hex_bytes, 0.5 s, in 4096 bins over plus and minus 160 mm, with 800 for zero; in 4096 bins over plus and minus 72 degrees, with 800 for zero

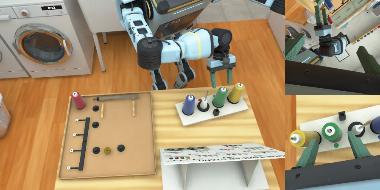R 303 858 625, 12 86 -49, -97 0 -25, 62. L 541 691 645, -91 38 -15, -19 -73 -65, 110. Base. Camera 1008, -5 83 56, 100 6 0

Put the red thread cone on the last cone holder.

8B9CF470D7F28097F36FE800800800800800800000800800800
